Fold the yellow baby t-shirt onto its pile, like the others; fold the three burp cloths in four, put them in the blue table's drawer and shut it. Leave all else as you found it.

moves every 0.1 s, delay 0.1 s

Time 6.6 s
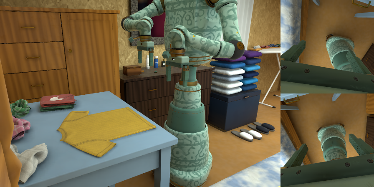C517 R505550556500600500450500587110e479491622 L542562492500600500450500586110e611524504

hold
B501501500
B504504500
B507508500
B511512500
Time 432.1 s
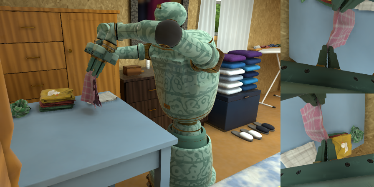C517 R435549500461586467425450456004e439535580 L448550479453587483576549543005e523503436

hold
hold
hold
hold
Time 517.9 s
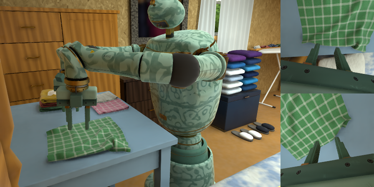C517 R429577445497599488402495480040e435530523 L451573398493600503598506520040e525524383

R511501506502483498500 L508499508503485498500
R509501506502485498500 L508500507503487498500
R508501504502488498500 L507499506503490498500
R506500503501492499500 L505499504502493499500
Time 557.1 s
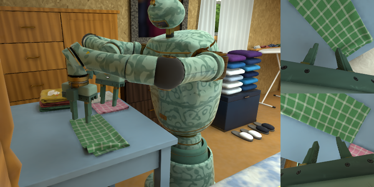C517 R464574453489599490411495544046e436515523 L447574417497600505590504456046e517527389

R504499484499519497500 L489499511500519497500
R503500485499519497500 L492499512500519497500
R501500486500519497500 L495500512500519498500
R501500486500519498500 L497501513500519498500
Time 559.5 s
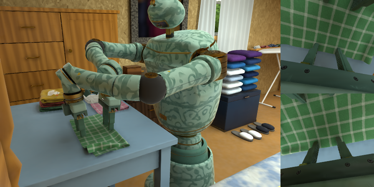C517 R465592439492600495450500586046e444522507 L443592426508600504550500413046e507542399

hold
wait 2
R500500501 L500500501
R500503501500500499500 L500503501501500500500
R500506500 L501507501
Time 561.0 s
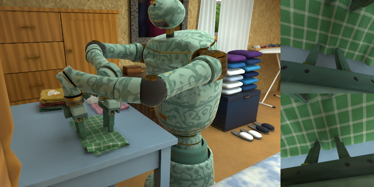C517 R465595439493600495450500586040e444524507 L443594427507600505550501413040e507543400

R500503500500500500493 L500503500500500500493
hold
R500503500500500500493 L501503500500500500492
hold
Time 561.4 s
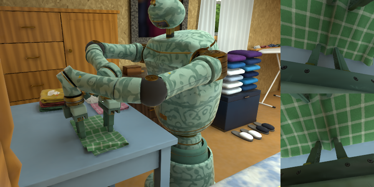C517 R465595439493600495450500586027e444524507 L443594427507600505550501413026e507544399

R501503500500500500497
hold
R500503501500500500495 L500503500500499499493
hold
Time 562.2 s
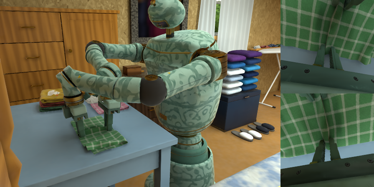C517 R465595439493600496450500586011e444524507 L443594427508600505550500414011e507543400

R500503501500500500495 L500504500500500500494
R500503501500500500495 L500504500500500500495
L500503500
hold
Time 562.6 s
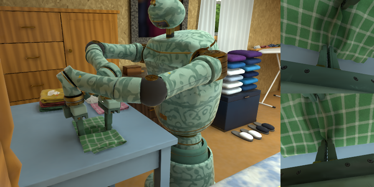C517 R465595439493600495450501586004e444524507 L443594427507600505551501414005e507543399

hold
hold
hold
L500504500
R501504501
hold
L500503500
hold
hold
R501503501 L500504500
hold
hold
R501504501 L500503500
hold
hold
hold
R501503501 L500504500
hold
hold
R501504501 L500503500
hold
hold
L500504500
hold
R501503501
L500503500
R501504501
hold
hold
L500504499
hold
R501503501
hold
R501504501 L500503500
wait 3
L500504500
hold
R501503501
hold
R501504501
L500503499
hold
hold
L500504500
R501503501
hold
R501504501
hold
hold
R501498501 L500498499
R501492501 L500492499
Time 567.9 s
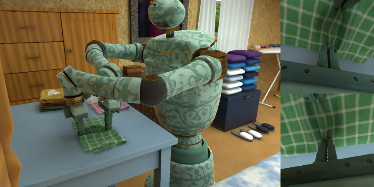C517 R465595439493600495450501586004e444523507 L443594427507600505550501414005e507543399

R500483500501501500500 L500484499
R501476501501500500500 L501476500
R501473501500498501500 L501473500499499500500
R500473501500496501500 L500473499499497500500
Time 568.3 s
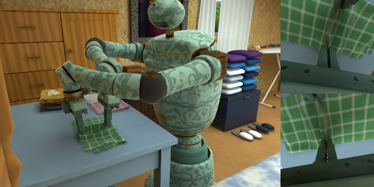C517 R465587439493600496450500586004e445518508 L444587426507600505551501414005e507538399

R499472500500495501500 L500473498500495501500
R499472500500495501500 L500472496500494501500
R499473500500495501500 L500472496499494501500
R498474501500494501500 L501473496499494501500
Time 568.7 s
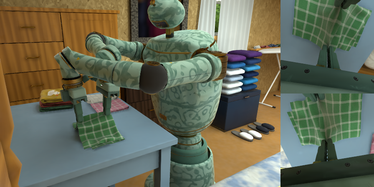C517 R464576439491599495444499583004e445511509 L443576425506600505557500418005e507530398

R498477501499493501500 L501476495499493502500
R497478501499491502500 L502478494499491502500
R496479501500488503500 L502479494499488503500
R495480501500485504500 L503480493500485504500
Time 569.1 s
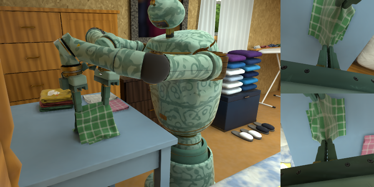C517 R463566439490599493435499576004e446507511 L444566423503600504566501424005e509523397

R494481500500484504500 L504481492500484505500
R493482500499484504500 L504482491499484504500
R492483500499484504500 L504483491499484504500
R492485500499484504500 L505484490500484504500
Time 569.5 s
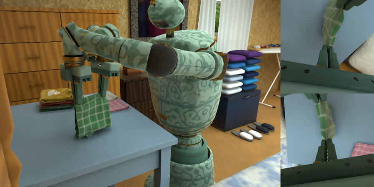C517 R460558439486598489419495559004e445506514 L445558420496600503581505441005e514518393

R492487498500484505500 L505487490500484504500
R493489497500484505500 L505490490499484504500
R492492497500484505500 L504492491499484505500
R492495496500485505500 L504494491500485506500
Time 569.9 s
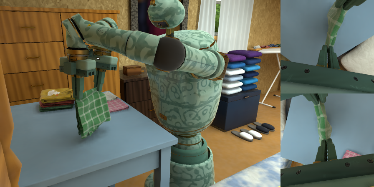C517 R457553438483597486409490541004e444506514 L447553416490600501591509459005e518515390

R492496495501485506500 L504496492501485506500
R492496494501485506500 L504497492502485506500
R491496494501485507500 L504497493501485507500
R491497494501485507500 L504497493501485507500
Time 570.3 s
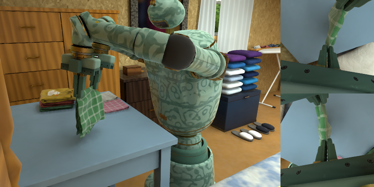C517 R453551436479596482403482517004e443509514 L449552412481598498597519483005e525514385

R491497493501485507500e498511497 L504497493501485507500
R490498493501485507500 L504497492501485506500
R490498492501485507500 L504498492501485506500
R490498492501485507500 L504498493501485507500
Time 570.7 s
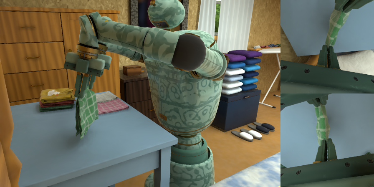C517 R449551433473594478404472496004e443513512 L450551409472596494596528504005e530513382

R490498491500485507500 L504498493501485507500
R489499491501486507500 L503498492502486507500
R488499489501486508500 L501499491502486508500
R489499487501487509500 L501499491502487509500
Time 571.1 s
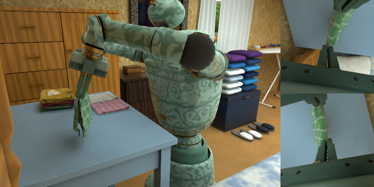C517 R445550430470592474409464478004e442516511 L451550406465593490590536523005e533513380

R490500487501488509500 L500500491501488509500
R491499487501489509500 L499500492501489509500
R492500489501491507500 L499500493501492507500
R494500492500494505500 L500499496501494505500
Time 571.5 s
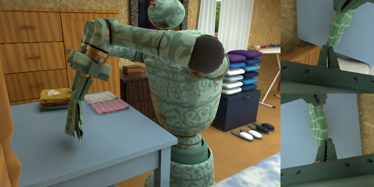C517 R440550424463588470421453460004e444520508 L451550402455588484578548540005e539515377

L500499498
R500499499500499501500
hold
hold
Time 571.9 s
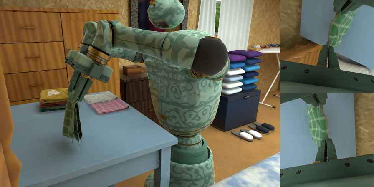C517 R438550422461587469425451456004e444520507 L451550401453586483575550543005e539516377

hold
hold
hold
hold
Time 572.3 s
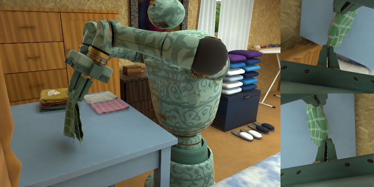C517 R438550422461587469425451456004e444520507 L451550401453587483575550543005e539516377

hold
hold
hold
hold
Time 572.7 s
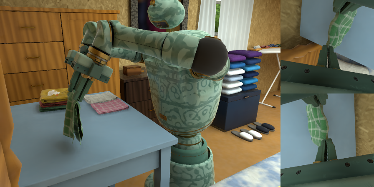C517 R438550422461587469425451457004e444520507 L451550401453587483575550543005e539516377

hold
B495497500
B484490500
B471482500
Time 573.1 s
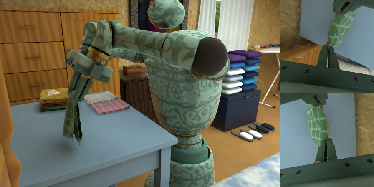C517 R439551424462587469424451456004e446520510 L451551403453587483576549543005e541516380

L503496504 B460474501
B453468503
B450468501
B451470499
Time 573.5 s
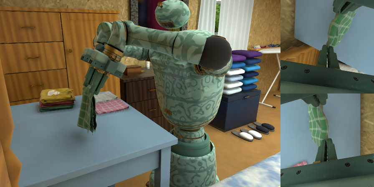C517 R450550444461587469425451456004e456520529 L462550423453587483575550543005e551516399

B457475498
R500500500 B467481498
B479488499
hold
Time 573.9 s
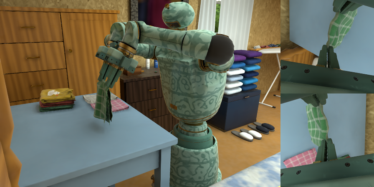C517 R458550459461587468425450457004e464520544 L470550438453586483575550543005e559516414

hold
hold
hold
hold
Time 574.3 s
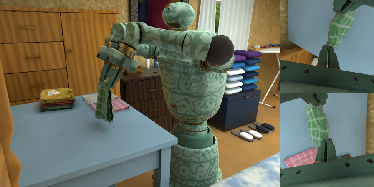C517 R458550459461587469425451457004e464520544 L470550438453587483575550543005e559516414

hold
hold
hold
hold
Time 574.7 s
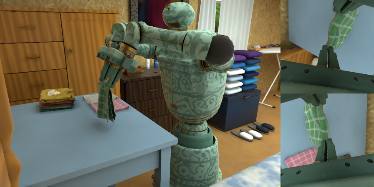C517 R458550459461587469425451457004e464520544 L470550437453587483575550543005e559516414

hold
hold
hold
hold
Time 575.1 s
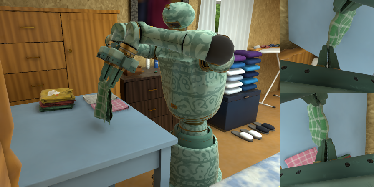C517 R458550459461587469425451457004e464520544 L470550437453587483575550543005e559516414

hold
hold
hold
hold
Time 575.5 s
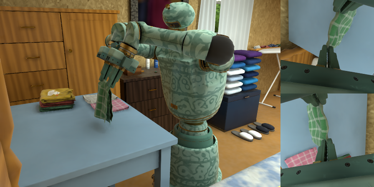C517 R458550459461587469425451457004e464520544 L470550437453587483575550543005e559516414

R499503501499500502500 L499503501499500502500
R497507501497499504500 L498508501498500504500
R497513501496499505500 L498514502497500505500
R499517502496499505500 L499518502497500506500
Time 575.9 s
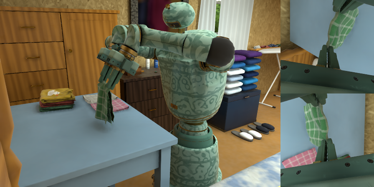C517 R457553459458584466427446458004e462523546 L469553438449584481573554542005e559518413

R503518503497500504500 L503519503498500505500
R507517504 L506518504
R511516506 L511515506
R514514509501500499500 L514514508500500499500
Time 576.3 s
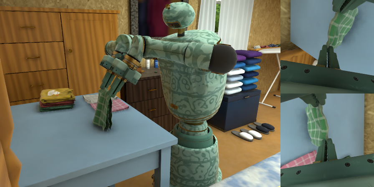C517 R459560460455581463429442459004e461527547 L471560439446581479571558541005e561522412

R516513510 L517513510501500498500
R517513510501500498500 L517513510501500497500
R516514509502500497500 L516514509501500497500
R515514509502500497500 L515515509502500497500
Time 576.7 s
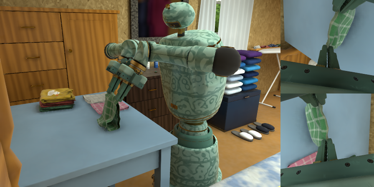C517 R466567465457583465428445458004e460529549 L478567443448583480572555542005e564524411

R515514509502500497500 L515515508502500497500
R515514509502500497500 L515514508502500497500
R515515508502500496500 L515515509502500496500
R514515508502500496500 L515515509502500496500
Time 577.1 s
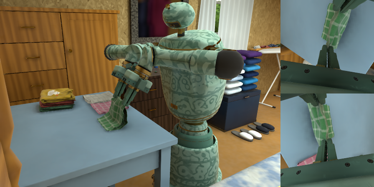C517 R471572468460585467426449457004e460530549 L483572446451585482574551543005e566526410

R515515509502500497500 L515515509502500497500
R515515509502500497500 L515515508501500497500
R515515509502500497500 L515515508501500496500
R514515508502500496500 L515515508502500496500
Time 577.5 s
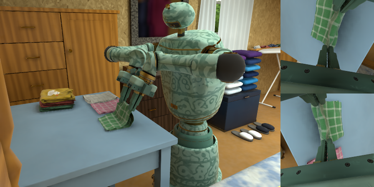C517 R478580472465588469423454456004e459533549 L490580450456588484577546544005e567528409

R514515508502500496500 L515515509503500497500
R515515509502500496500 L515515509502500497500
R515514509503500497500 L515515509502500496500
R515513509502500497500 L515514509502500496500
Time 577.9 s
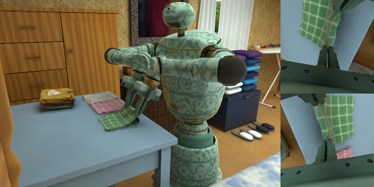C517 R484586475469591472421459455004e460536549 L496586454460591487579541546005e568531409

R515512508 L514512508
R513511508501500498500e501509500 L513510507501500498500
R511508506 L511508506
R508505505501499499500 L508505505
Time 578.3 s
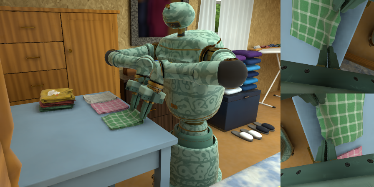C517 R489591478472592474420462454004e460539549 L501591457463592489580538546005e569533409

L505502503
hold
R501500500
L500500500
R501499501500501500519 L500499500500500500518
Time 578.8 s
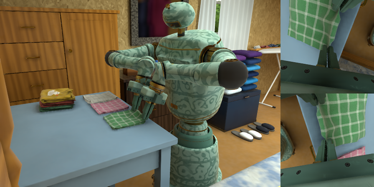C517 R490591479472592474420463453004e460539549 L503591457463592489580538546005e569533409

R501496502 L501496501
R503491502499500500519 L502491502
R503483503 L503484502500500500503
R502478504500500500500 L504478501500500499504
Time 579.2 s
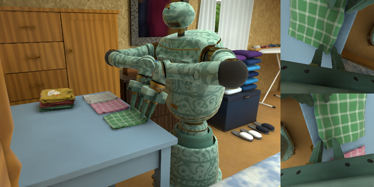C517 R491589479472592473420462454025e460536549 L503589458463592489580538546026e569531409

R500480504500501501500 L503477499501500498500
R498486504500501503500 L502480496502500497500
R495492506500501505500 L499482492503500495500
R494494510500501505503 L497483488503500494503
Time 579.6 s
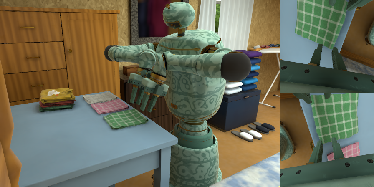C517 R490582481469591473420460455025e460530549 L504581456466594491581534547027e571526408

R493496512500501505500 L496485485503500495500
R492497512500501505500 L495488484502500496500
R493498510500501504500 L496492485502499496500
R495499508 L497494489502500497500
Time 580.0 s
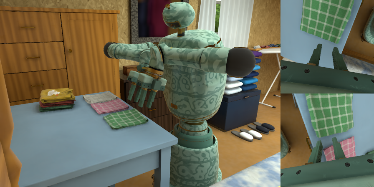C517 R487581485463589474423454456028e458527552 L502575450473596495584526548030e573524408

R498499504500500501500 L498497494
hold
hold
hold
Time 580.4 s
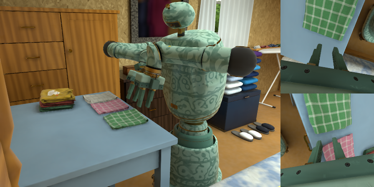C517 R486580487461588473423453456028e458526553 L501574448475597496584524548030e574524408

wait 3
R500500501
hold
L500500501
R501499501
hold
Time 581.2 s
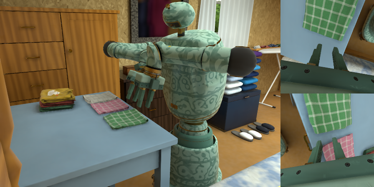C517 R486581487461588474423453456028e458526553 L501574448475597496584524548030e574524408

L501499501 B495500500
B483500501
B468500502
L503497502499499500500 B458500502
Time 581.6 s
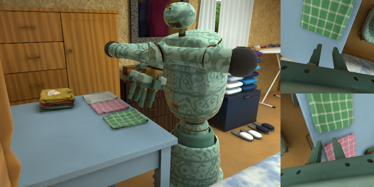C517 R492581490462589474423454456028e464526556 L507575451475597496584524549030e580524412

B458500502
L500500500500500500500 B467500502
B482500501
hold
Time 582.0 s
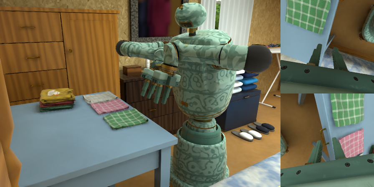C517 R505580497461588473424453456028e475526562 L520574458475597495584524549030e592523418

hold
hold
hold
hold
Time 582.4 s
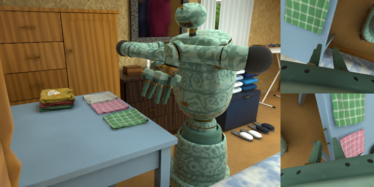C517 R504580496462588473424453456028e475526562 L520574458475597496584524549030e592523418

hold
R499504504499500501500
R499509509499501503500
R497515513498501505500
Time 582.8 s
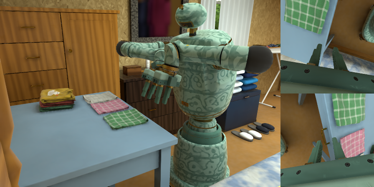C517 R504582497461588473424452456028e475526563 L520574458475597496584524549030e592523418

R496519514498501507500
R495522513498501507500
R496523511498501507500
R496524508498501506500
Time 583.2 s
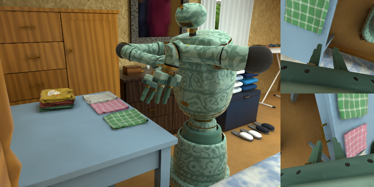C517 R502591503451582471429443459028e474531564 L520574458475597496584524549030e592523418

R496524505498501505500
R494525502497500505500e500523501
R494525501497500505500e500524502
R494524500498500504500
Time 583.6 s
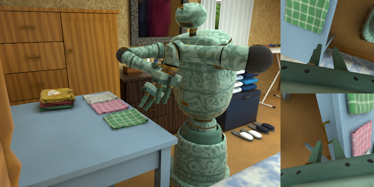C517 R500601504446578469432437461028e475537563 L520574458475597496584524549030e592523418

R494521499498500503500
R495517499498500502500
R496512499499500502500
R498506499
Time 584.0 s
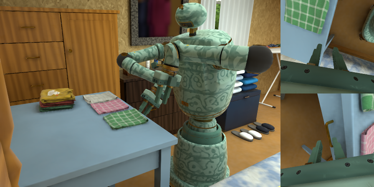C517 R497610504442575467435433463028e475545564 L520574458475597496584524549030e592523418

hold
hold
hold
R500500500
R498501499
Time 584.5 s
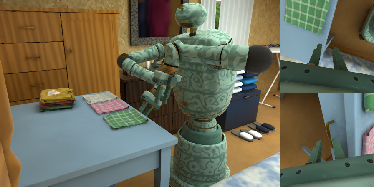C517 R497610504442574467436433463028e475546564 L520574458475597496584524549030e592523418

R496502499500500500497
R495502499
R496503499
R496503498
